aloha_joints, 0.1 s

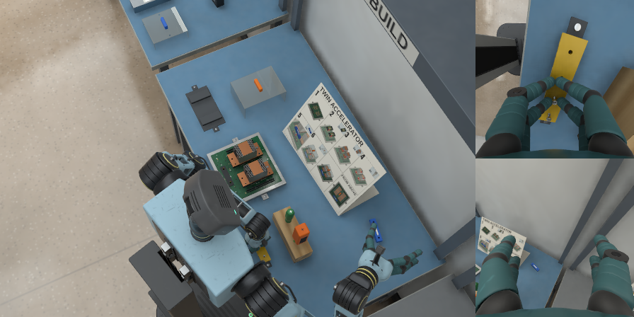R joints 18 47 42 144 -112 99 -86, 415 -353 1465, 92 11 -37, 20 -96 21, 112, tips 19 -66 131, 19 66 131, -19 66 131, -19 -66 131. L joints 26 17 -85 94 -153 81 81, 258 -1 880, 1 0 -100, 100 1 1, 0, tips 19 7 131, 19 -7 131, -19 -11 131, -19 11 131. Torso joints 928. Base. Camera -147 -396 2907, 26 32 -91, 77 -64 -1
[0.454, 0.295, -1.489, 1.645, -2.669, 1.411, 1.410, 0.00, 0.019, 0.007, 0.131, 0.019, -0.007, 0.131, -0.019, -0.011, 0.131, -0.019, 0.011, 0.131, 0.306, 0.821, 0.737, 2.508, -1.960, 1.724, -1.499, 1.00, 0.019, -0.066, 0.131, 0.019, 0.066, 0.131, -0.019, 0.066, 0.131, -0.019, -0.066, 0.131, 0.928, 0.000, 0.000, 0.000]

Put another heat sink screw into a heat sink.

[0.459, 0.303, -1.484, 1.674, -2.663, 1.433, 1.415, 0.00, 0.019, 0.007, 0.131, 0.019, -0.007, 0.131, -0.019, -0.007, 0.130, -0.019, 0.008, 0.131, 0.306, 0.821, 0.737, 2.508, -1.960, 1.724, -1.499, 1.00, 0.019, -0.066, 0.131, 0.019, 0.066, 0.131, -0.019, 0.066, 0.131, -0.019, -0.066, 0.131, 0.928, 0.000, 0.000, 0.000]
